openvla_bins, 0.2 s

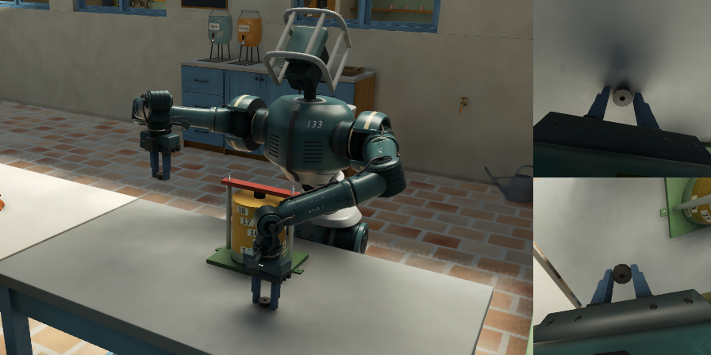R -299 -9 1583, -3 95 32, 83 20 -52, 31. L -3 297 1343, -3 95 32, -81 -21 54, 42. Base. Camera 727, 3 -95 -32

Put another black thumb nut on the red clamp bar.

128 128 128 128 128 128 0 128 128 128 128 128 128 4 128 128 128
